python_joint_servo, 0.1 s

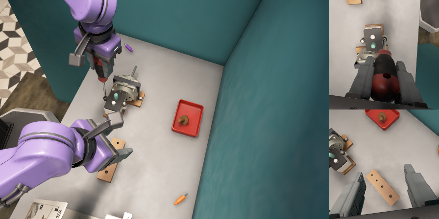R joints 105 61 85 101 81 72 -24, 592 -209 227, 42 41 -81, 70 -72 0, 60. L joints 144 -13 30 73 16 -84 122, 524 -12 231, 0 0 -100, -89 45 0, 32. Torso joints 747. Camera 640 -404 788, 9 46 -88, 99 6 13
right.servo_j([1.828, 1.064, 1.490, 1.762, 1.416, 1.253, -0.427])
right.gripper.move(0.060)
left.servo_j([2.518, -0.223, 0.525, 1.270, 0.277, -1.463, 2.126])
left.gripper.move(0.032)
torso.move(0.747)

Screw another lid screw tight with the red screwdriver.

right.servo_j([1.828, 1.061, 1.490, 1.760, 1.417, 1.253, -0.427])
left.servo_j([2.478, -0.172, 0.594, 1.271, 0.175, -1.469, 1.811])
left.gripper.move(0.001)
